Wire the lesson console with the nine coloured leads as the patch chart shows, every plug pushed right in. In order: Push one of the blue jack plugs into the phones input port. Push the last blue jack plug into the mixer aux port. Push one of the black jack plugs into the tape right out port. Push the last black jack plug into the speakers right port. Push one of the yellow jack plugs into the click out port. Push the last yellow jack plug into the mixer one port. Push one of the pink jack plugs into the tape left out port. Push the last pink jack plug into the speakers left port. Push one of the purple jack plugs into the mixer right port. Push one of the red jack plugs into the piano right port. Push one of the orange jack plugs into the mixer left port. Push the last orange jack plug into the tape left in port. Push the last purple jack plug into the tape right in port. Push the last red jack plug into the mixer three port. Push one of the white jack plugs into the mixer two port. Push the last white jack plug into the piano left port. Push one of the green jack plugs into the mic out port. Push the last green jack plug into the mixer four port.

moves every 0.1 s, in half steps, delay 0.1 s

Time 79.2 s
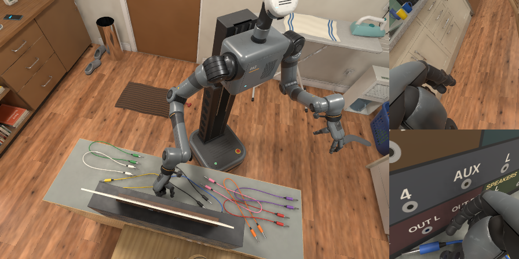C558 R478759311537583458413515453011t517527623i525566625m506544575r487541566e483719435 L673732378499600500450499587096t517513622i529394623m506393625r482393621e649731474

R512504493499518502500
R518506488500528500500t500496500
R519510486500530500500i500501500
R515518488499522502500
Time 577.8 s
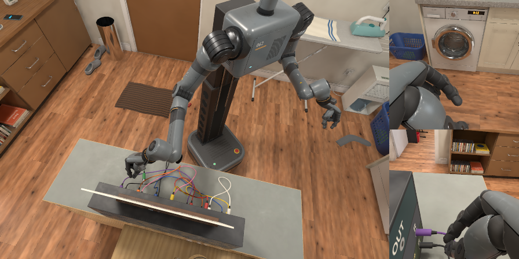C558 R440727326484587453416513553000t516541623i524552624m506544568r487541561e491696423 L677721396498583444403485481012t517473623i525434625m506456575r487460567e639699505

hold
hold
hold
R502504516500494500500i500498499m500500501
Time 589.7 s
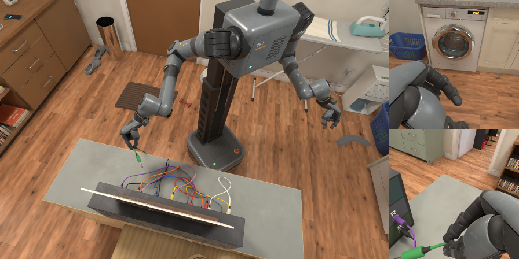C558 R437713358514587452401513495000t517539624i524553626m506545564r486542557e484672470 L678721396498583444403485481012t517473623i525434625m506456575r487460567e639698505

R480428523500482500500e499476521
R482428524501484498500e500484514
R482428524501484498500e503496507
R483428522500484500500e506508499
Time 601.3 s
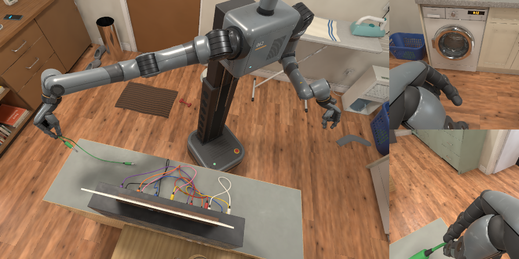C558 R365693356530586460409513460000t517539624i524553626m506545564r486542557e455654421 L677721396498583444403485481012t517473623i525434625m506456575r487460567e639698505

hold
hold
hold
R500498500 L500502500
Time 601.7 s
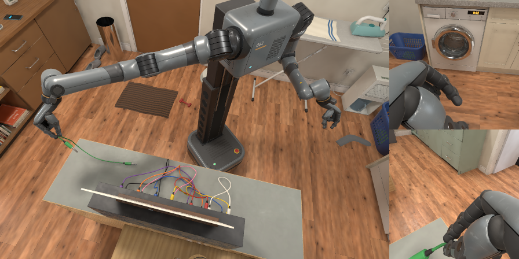C558 R365693356530587460409513460000t517539624i524553626m506545564r486542557e455654421 L677721396498583444403485481012t517473623i525434625m506456575r487460567e639698505

R500498500e499504502 L500508500e500508500
Re498510503 L500516500e500516500
R500498500e497516505 L500522500e500524500
R500496500e498518503 L502526501e500528500
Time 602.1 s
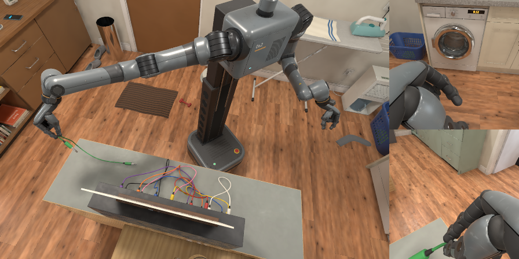C558 R365692356530586460409513460000t517539624i524553626m506545564r486542557e455655421 L677724396498583444403485481012t517473623i525434625m506456575r487460567e639701505

Re498522503 L502530501e500532500
Re495522504 L500534500e500534500
Re495524504 L500538500e500538500
Re496524502 L500540500e500540500
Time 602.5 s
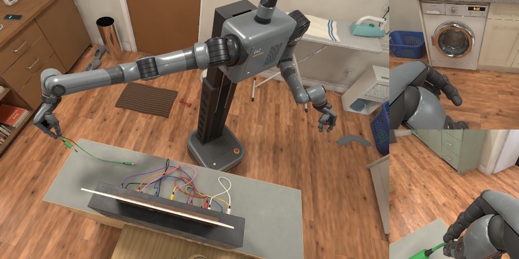C558 R365692356530586460409513460000t517539624i524553626m506545564r486542557e454660422 L677732396498583444403485481012t517473623i525434625m506456575r487460567e639709505

Re494524501 L500540500e500540500
Re494522501 L500542500e500540500
Re496522500 L500542500e500542500
Re496522500 L500540500e500542500
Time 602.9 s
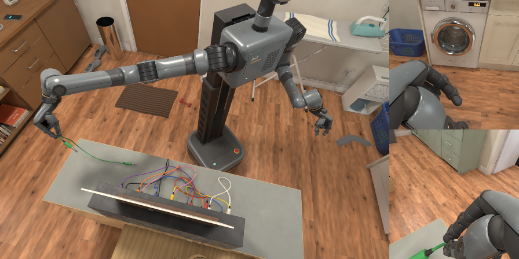C558 R365692356530587460409513460000t517539624i524553626m506545564r486542557e453665422 L677741396498583444403485481012t517473623i525434625m506456575r487460567e638718505

Re497522498 L500536500e500542500
Re497518498 L502534501e500538500
Re497514498 L502530501e500530500
Re498512499 L500524500e501524498
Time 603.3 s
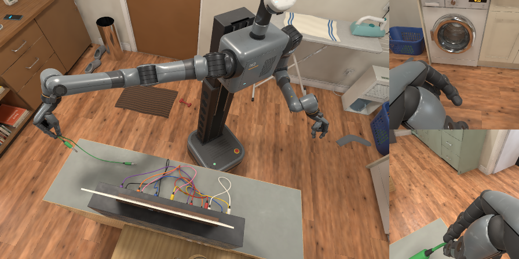C558 R365692356530586460409513460000t517539624i524553626m506545564r486542557e453669422 L677748396498583444403485481012t517473623i525434625m506456575r487460567e639724505

R500502500 L500520500e500518500
L500514500e500512500
Le500506500
hold
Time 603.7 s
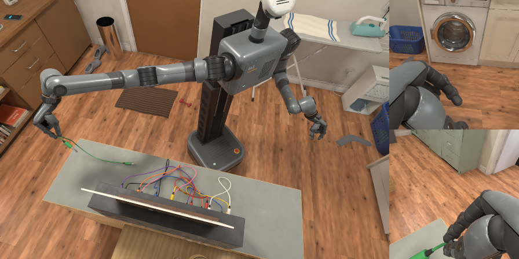C558 R365692356530586460409513460000t517539624i524553626m506545564r486542557e452670421 L677751396498583444403485481012t517473623i525434625m506456575r487460567e639729505

hold
hold
R502512497500498500500
R505526492500496500500
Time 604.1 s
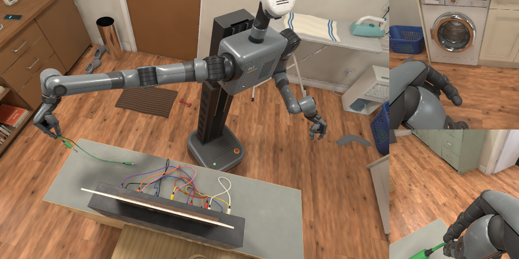C558 R365693356530586460409513460000t517539624i524553626m506545564r486542557e452671421 L677751396498583444403485481012t517473623i525434625m506456575r487460567e639729505

R508548484500494500500
R510564478500490500500
R511572476500488500500
R512572477500488500500
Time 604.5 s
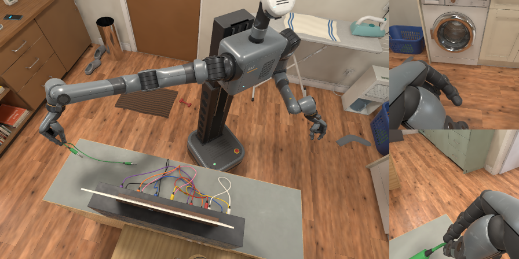C558 R367706351533587462412513454000t517539624i524553626m506545564r486542557e453676418 L677751396498583444403485481012t517473623i525434625m506456575r487460567e639729505

R512572477500488500500
R514572478500488500500
R517568478500490500500
R520564480500490500500
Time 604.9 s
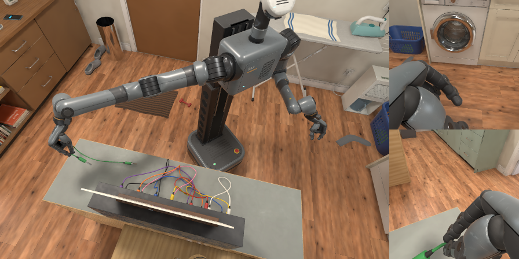C558 R370719347536587465416513447000t517539624i524553626m506545564r486542557e455678414 L677751396498583444403485481012t517473623i525434625m506456575r487460567e639729505

R529558485500490500500
R535554489500492500500
R537552491500492500500
R538550489500492500500
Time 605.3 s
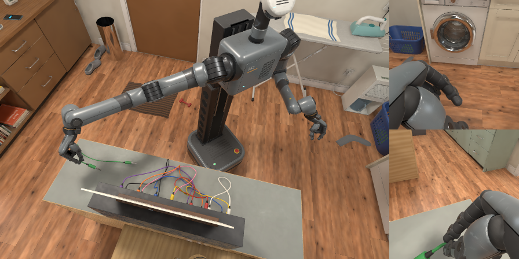C558 R377733344538587468420513441000t517539624i524553626m506545564r486542557e458689415 L677751396498583444403485481012t517473623i525434625m506456575r487460567e639729505

R541550488498490499500
R541550488498490499500
R538550489500492500500
R537550491500492500500
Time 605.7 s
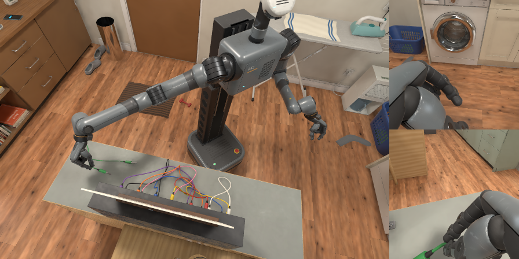C558 R386744341540587470424513436000t517539624i524553626m506545564r486542557e462697418 L677751396498583444403485481012t517473623i525434625m506456575r487460567e639729505

R528548494500492500500
R518544497
R506542502500498500500
R500540504498498499500
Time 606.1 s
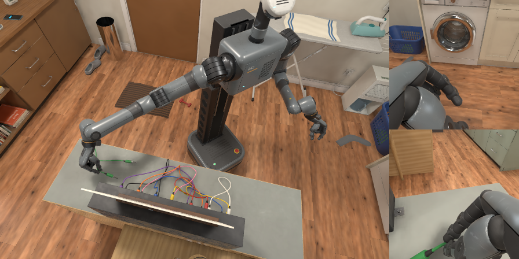C558 R390754341541587472427513433000t517539624i524553626m506545564r486542557e464701418 L677751396498583444403485481012t517473623i525434625m506456575r487460567e639729505

R497538505
R496538507500498500500
R495538504
R495536504
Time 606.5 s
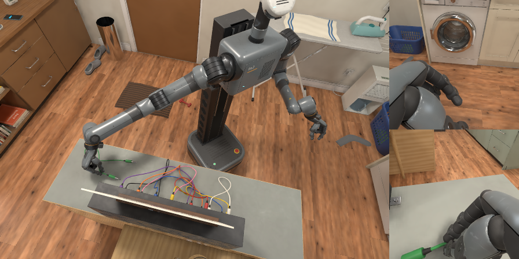C558 R389761341542586472428512432000t517539624i524553626m506545564r486542557e464700414 L677751396498583444403485481012t517473623i525434625m506456575r487460567e639729505

R496528502500498500500
R499518502
R499508502
hold
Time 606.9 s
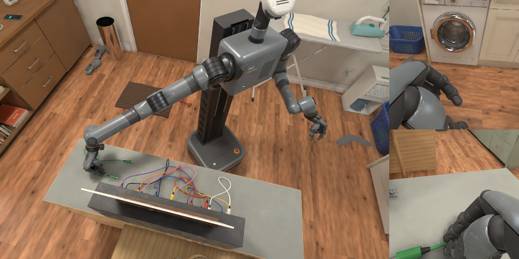C558 R389767342542586472428512432000t517539624i524553626m506545564r486542557e463696407 L677751396498583444403485481012t517473623i525434625m506456575r487460567e639729505

hold
hold
Ri499485494
Rt501509497i499490496m500499502r500500502
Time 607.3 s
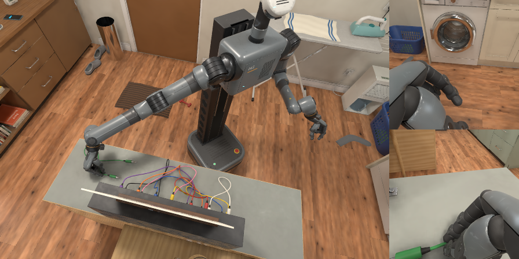C558 R388767342542587472428512432000t517539624i524553626m506545564r486542557e463695406 L677751396498583444403485481012t517473623i525434625m506456575r487460567e639729505

Rt501500499i500500499m500500506r500498506
Rt500494499i500506499m500499510r500499506
Rt500492500i501507499m500500509r500499506
Rt501492500i501507499r500499505
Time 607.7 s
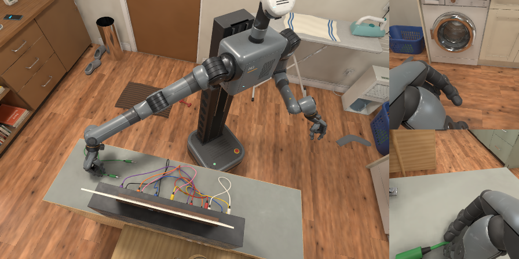C558 R388767342542587472428512432000t517535623i524558625m506544573r487541563e463695406 L677751396498583444403485481012t517473623i525434625m506456575r487460567e639729505

Rt500497500i500503500m500500502
hold
R500498500t500497500i500503500
R500492500t500495500i500505500
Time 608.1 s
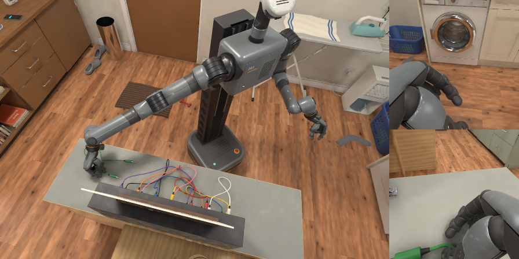C558 R388767342542587472428512432005t517531623i525561625m506544575r487540566e463695406 L677751396498583444403485481012t517473623i525434625m506456575r487460567e639729505

R500484500t500496500
R503476499500498500500
R508472498500494500500
R519478493501484498500
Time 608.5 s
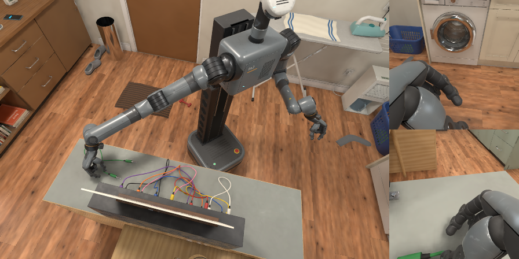C558 R389762342542587473430512430011t517527623i525566625m506544575r487540566e463698411 L677751396498583444403485481012t517473623i525434625m506456575r487460567e639729505

R530486486499474497500
R531490485498474496500
R524494489499480497500
R512496496498488499500
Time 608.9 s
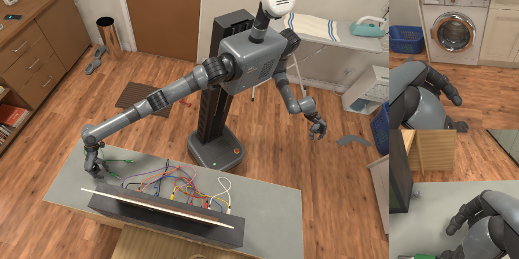C558 R395760340547586480442513419011t517527623i525566625m506544575r487540566e462695408 L677751396498583444403485481012t517473623i525434625m506456575r487460567e639729505

hold
R502500501500500500500
hold
hold
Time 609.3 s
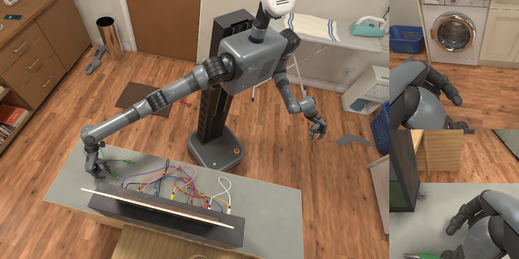C558 R396760339548586481444513418011t517527623i525566625m506544575r487540566e462695408 L677751396498583444403485481012t517473623i525434625m506456575r487460567e639729505

hold
hold
R503506507500504500500
R510510514500510500500t500503500i500498500
R517516518500516500500t500502500i500499500
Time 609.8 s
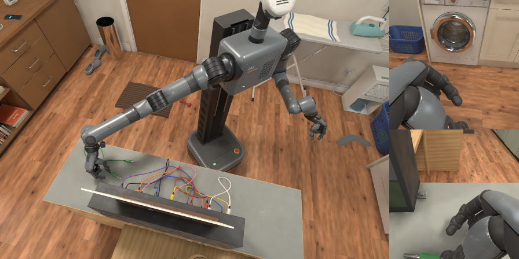C558 R396761340547586480442513419011t517527623i525566625m506544575r487540566e464700413 L677751396498583444403485481012t517473623i525434625m506456575r487460567e639729505

R522520517500516500500t501506499i500495499m500500498r500500499
R521524509500510500500t500499500i500499500m500500499r500500501
R516522498t500503499i500497499r500501500
R510520495t500499501i500501501m500500501r500500501
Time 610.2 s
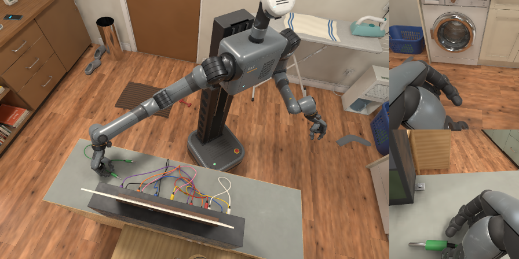C558 R400765343545586476435513425006t517531623i525563624m506544574r487540567e468707420 L677751396498583444403485481012t517473623i525434625m506456575r487460567e639729505

R508518495t500501500i500499500
R505514496t501505499i500496499m500500499r500500498
R506510499t500499500i500500501m500500501r500500499
R504510500m500500501r500500501
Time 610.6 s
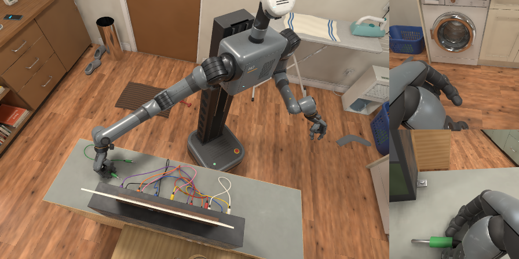C558 R402768342545586476435513425003t517533623i525561624m506544574r487540566e469708420 L677751396498583444403485481012t517473623i525434625m506456575r487460567e639729505

Rt500501500i500501500r500500501
Rt501507499i500496499m500500498r500500499
Rt501511497i500492497m500500497r500500497
Rm500500497r500500497
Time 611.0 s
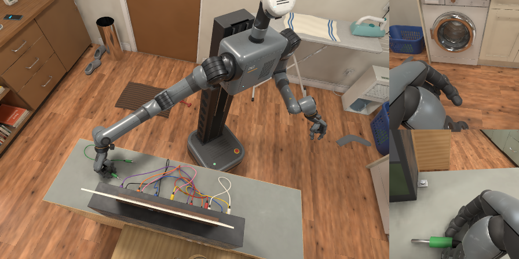C558 R402768341545586475435512425003t517532623i525560624m506544574r487540566e469708420 L678751396498583444403485481012t517473623i525434625m506456575r487460567e639729505

Rm500500497r500500497
Rt500509498m500500497r500500497
Rm500500497r500500497
hold
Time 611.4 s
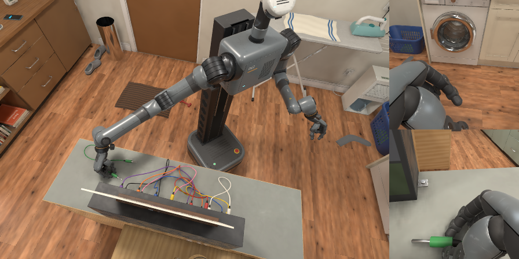C558 R402768341545586476435513425002t517533623i525559624m506544571r487540562e469708420 L678751396498583444403485481012t517473623i525434625m506456575r487460567e639729505

Rt501511497i499491497m500500497r500500497
R502508501t501512496i499490496m500500497
R502506501t501513496i499489496m500500497r500501498
R500504500m500500497r500501498
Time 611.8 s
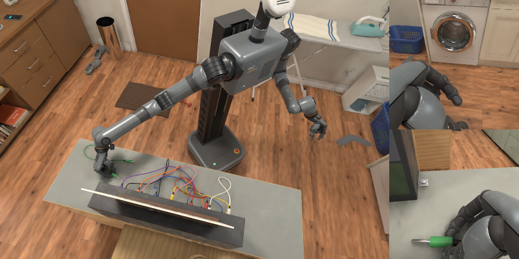C558 R402768342545586476435513425001t517534623i525559624m506544567r487540559e469708420 L678751396498583444403485481012t517473623i525434625m506456575r487460567e639729505

hold
R499502502
Rm500501499r500502499
hold
